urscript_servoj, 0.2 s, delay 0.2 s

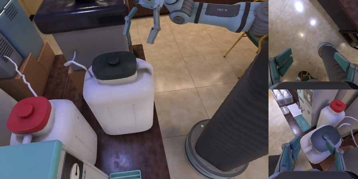R joints 63 75 89 78 -113 -12, 385 -512 1374, 64 7 -77, 20 -98 8, 80. L joints 106 19 3 -5 -107 -20, 522 388 1270, 0 0 -100, 0 -100 0, 120. Torso joints 487. Camera 728 -220 1680, -42 -43 -80, -63 77 -8
servoj([1.0946, 1.3036, 1.5458, 1.3659, -1.9690, -0.2036]) # right
rq_move(85) # right
servoj([1.8418, 0.3361, 0.0479, -0.0931, -1.8762, -0.3534]) # left
rq_move(0) # left
set_torso([0.487])

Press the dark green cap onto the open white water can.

halt
